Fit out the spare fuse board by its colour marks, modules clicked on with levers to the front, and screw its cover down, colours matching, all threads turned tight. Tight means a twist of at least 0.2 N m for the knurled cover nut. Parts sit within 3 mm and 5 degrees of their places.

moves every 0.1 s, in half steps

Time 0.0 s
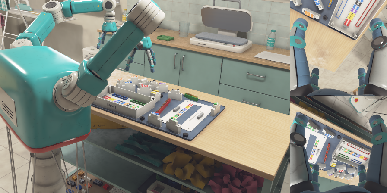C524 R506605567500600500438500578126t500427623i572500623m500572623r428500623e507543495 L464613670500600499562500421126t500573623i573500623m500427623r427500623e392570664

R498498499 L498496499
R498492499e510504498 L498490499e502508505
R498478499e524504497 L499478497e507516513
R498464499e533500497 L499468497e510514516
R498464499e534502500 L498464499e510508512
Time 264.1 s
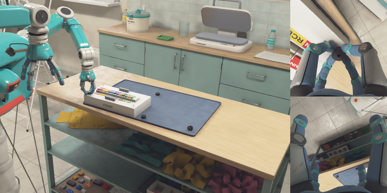C524 R422598499500600500527500596126t500427623i572500623m500572623r428500623e371546448 L435673646500600500453499412018t500516621i515500621m500485622r484500622e398582695

L498496499500496500500t500491495i485499492m500515492r515499492
L498496499500494500500t500501500i500500501m500500501r500500501
L498498499500494500500t500502500i502500500m500498500r498500500
L497498501500494500500t500503500i503500500m500498500r498500500
Lt500503500i503500499m500497499r497500499
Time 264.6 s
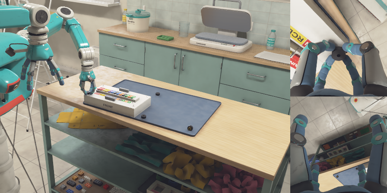C524 R422598499500600500527500596126t500427623i572500623m500572623r428500623e371546448 L435673645500600500456500410024t500519621i518500622m500482622r481500622e397582695

Lt500506501i507500500m500494500r494500500
L498486499m500492500
L500470500t500504501i505500501m500494501r495500501
L500464500i503500501
L497468501
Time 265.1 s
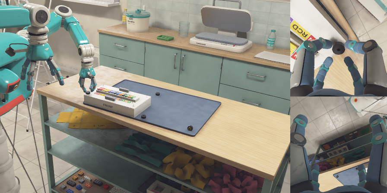C524 R422598499500600500527500596126t500427623i572500623m500572623r428500623e371546448 L435667645500600500456500410037t500525623i525500623m500474623r475500623e395580696

L497480501
Lt500501500
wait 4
L500498500
hold
hold
hold
B507500500
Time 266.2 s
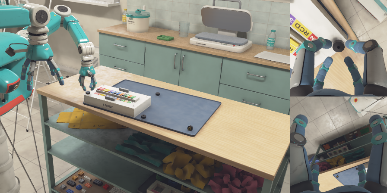C524 R422598499500600500527500596126t500427623i572500623m500572623r428500623e371546448 L435666646500600500456500410038t500526623i525500623m500474623r475500623e394580696

B521500500
B535500500
B545500500
B549500500
B546500500
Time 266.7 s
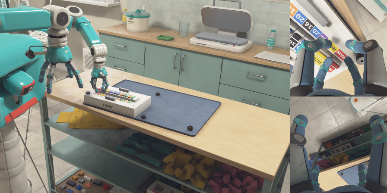C524 R442599493500600500527500596126t500427623i572500623m500572623r428500623e390546443 L454666640500600500456500410038t500526623i525500623m500474623r475500623e413580691

B538500499
B524500499
hold
hold
hold
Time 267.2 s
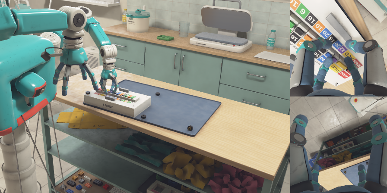C524 R451598491500600500527500596126t500427623i572500623m500572623r428500623e400546440 L464666638500600500456500410038t500526623i525500623m500474623r475500623e424579688

hold
hold
hold
hold
hold
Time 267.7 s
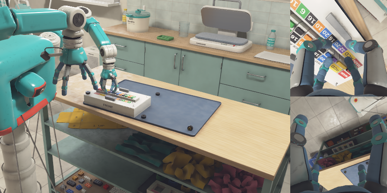C524 R451598491500600500527500596126t500427623i572500623m500572623r428500623e400546440 L464666637500600500456500410038t500526623i525500623m500474623r475500623e424580688

hold
hold
L511488492500490500500t500501500i502500500m500499500r498500500 B500500500
L525478482500474500500
L540482471500448500500i501500500
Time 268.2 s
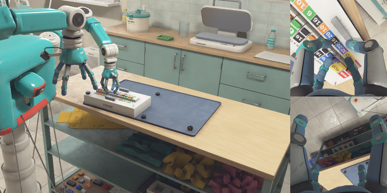C524 R451598491500600500527500596126t500427623i572500623m500572623r428500623e400546440 L467664636500600500465500406039t500526623i526500623m500474623r474500623e426580687

L550490465500426500500
L558496458501416498500
L564500454501412498500
L563502456500412500500
L560502459500412500500e557514460
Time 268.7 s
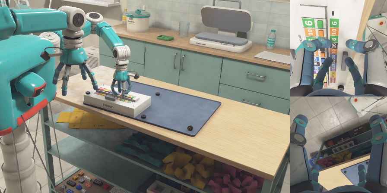C524 R451598491500600500527500596126t500427623i572500623m500572623r428500623e400546440 L483664624499600500540500408040t500526623i527500623m500473623r473500623e442586679

L557504460501412498500e553512458
L558506458501412498500e553518453
L561506457501412498500e549516453
L562506455501412498500
L561506457501412498500
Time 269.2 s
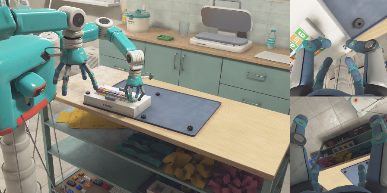C524 R451598491500600500527500596126t500427623i572500623m500572623r428500623e400546440 L500666613499600500595501468040t500526623i527500623m500473623r473500623e457590666

L558506458499416497500
L546504468499434497500
L532502478500454500500
L514500489500476500500
L502498496
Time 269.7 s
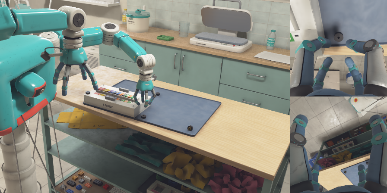C524 R452598491500600500527500596126t500427623i572500623m500572623r428500623e400546440 L511668605499600500598501522040t500526623i527500623m500473623r473500623e464594656

hold
hold
hold
hold
L500512500503500504500
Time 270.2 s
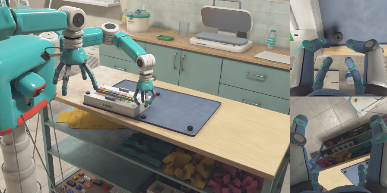C524 R451598491500600500527500596126t500427623i572500623m500572623r428500623e400546440 L511668605500600500598500522040t500526623i527500623m500473623r473500623e464594656

L500530500505500507500
L501542498506500510500
L501546498508500511500t500498500i498500500m500502500r503500500
L500548500505500507500t500497499i495500498m500506498r506500498
L499548502503502504500t500498500i498500500m500502500r502500500
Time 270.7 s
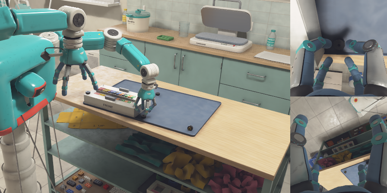C524 R452598491500600500527500596126t500427623i572500623m500572623r428500623e400546440 L511678605491599505597507522038t500526623i526500623m500474623r474500623e468601650

L499538502t500497499i494500498m500506498r506500498
L498524499t500500501i501500501m500499501r499500501
L498510499t500497499i495500498m500506498r506500498
L499502502499500497500t500502501i502500501m500498501r498500501
L503498499494500490500t500501501i502500501m500498501r498500501
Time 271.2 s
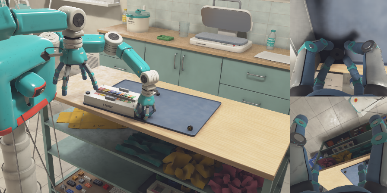C524 R451598491500600500527500596126t500427623i572500623m500572623r428500623e400546440 L511687605491599506597508521030t500523622i521500621m500480622r479500622e468604648

L506498497490500481500
L508496493491500486500
L511496492
hold
hold
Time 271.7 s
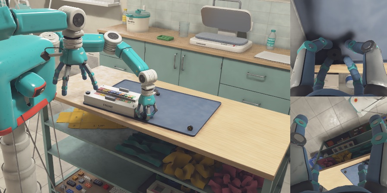C524 R452598491500600500527500596126t500427623i572500623m500572623r428500623e400546440 L514687603499600500598500521035t500524623i524500623m500476623r476500623e467604650

L491496504
L487496507
L490498506
hold
hold
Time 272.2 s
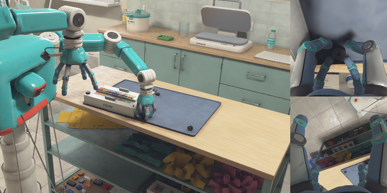C524 R451598491500600500527500596126t500427623i572500623m500572623r428500623e400546440 L512687604500600500598500521035t500524623i524500623m500476623r476500623e467604652

Lt500495500i496500500m500504500r504500500
Lt500494500m500505500r505500500
Lt500494500i495500500m500505500r505500500
Lt500495500i495500500m500505500r505500500
Li495500500m500504500r504500500
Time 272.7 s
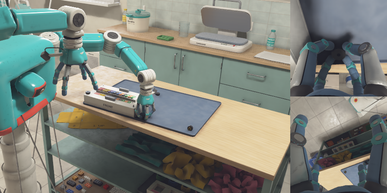C524 R451598491500600500527500596126t500427623i572500623m500572623r428500623e400546440 L512687604499600500598500521025t500518623i520500623m500481623r481500623e467604652

Lt500497499i497500499m500504499r504500499
Lt500492496i491500495m500511495r510500495
Lt500488494i485500492m500517491r517500491
Lt500489494
Lt500488493i484500492m500518490r517500491
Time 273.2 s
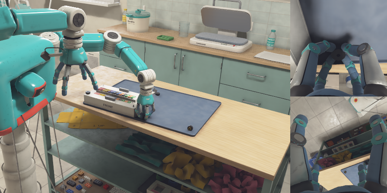C524 R451598491500600500527500596126t500427623i572500623m500572623r428500623e400546440 L512687604499600500598500521019t500516623i516500622m500483623r484500622e467604652

hold
Lm500518490
Lt500488494
L498492499
L498464499
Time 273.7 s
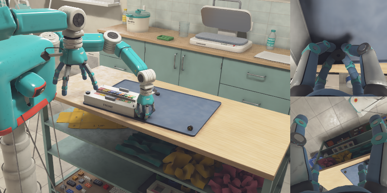C524 R451598491500600500527500596126t500427623i572500623m500572623r428500623e400546440 L512686604499600500598500521019t500515622i516500622m500483622r484500622e467604652

L496434503501498498500
L485412517500488500500e484446530
L470408536500472500500
L450438562498446499500
L430474583500422500500
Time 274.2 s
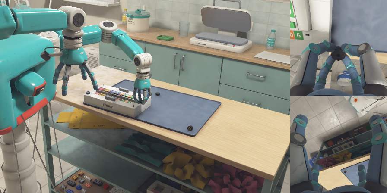C524 R451598491500600500527500596126t500427623i572500623m500572623r428500623e400545440 L506667612500600500590500543019t500516622i516500622m500483622r484500622e460591663

L422492595500410500500
L421498596499410502500
L421500596497410501500
L418500597500410500500
L418498597500410500500
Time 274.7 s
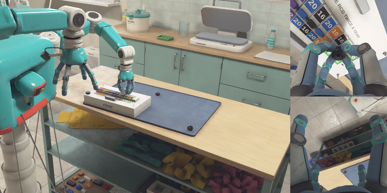C524 R451598491500600500527500596126t500427623i572500623m500572623r428500623e400545440 L485667638500600500528500596019t500516622i516500622m500483622r484500622e436584683

L421498596500410500500
L421500596499412502500
L421500596499412502500e397470521
L421498596500412500500
L423498591500414500500
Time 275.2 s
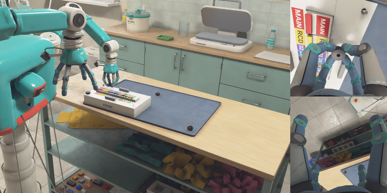C524 R451599491500600500527500596126t500427623i572500623m500572623r428500623e400546440 L463667664500600500446500584019t500516622i516500622m500483622r484500622e407574691

L436498575501430503500
L456498554501452503500
L478498529500474500500
hold
Lr518500490
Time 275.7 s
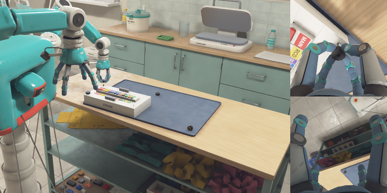C524 R451598491500600500527500596126t500427623i572500623m500572623r428500623e400546440 L453667677500600500418500557019t500516622i516500622m500483622r484500622e396570690

hold
L500500500
L499508502502496501500
L498514504502494501500
L499516502502496501500
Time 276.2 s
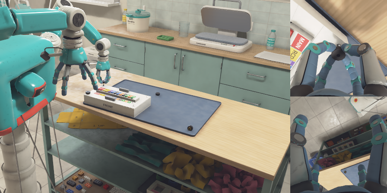C524 R451598491500600500527500596126t500427623i572500623m500572623r428500623e400546440 L453669677499600501417499555019t500516622i516500622m500484622r484500622e397570690

L500512500500498500500
L500510500
L498510499
hold
L498500499
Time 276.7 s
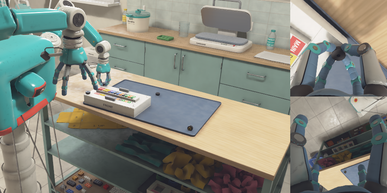C524 R451598491500600500527500596126t500427623i572500623m500572623r428500623e400546440 L453672677499600501416499554019t500516622i516500622m500484622r484500622e399571690

hold
hold
L498500499500546500500e496506503
L498500499500594500500
L498500499500610500500
